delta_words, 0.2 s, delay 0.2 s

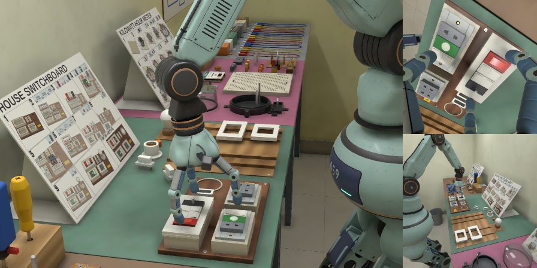R -11 531 919, 15 99 -3, -96 16 22, 118, tips 0 -65 147, 59 35 147, -58 34 147. Base. Camera 611, -1 39 92, 100 3 0

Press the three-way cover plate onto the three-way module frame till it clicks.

R right 1 up 8 away 9 tipaway 0 close 6t500502500i495497501m504497500 B500500500
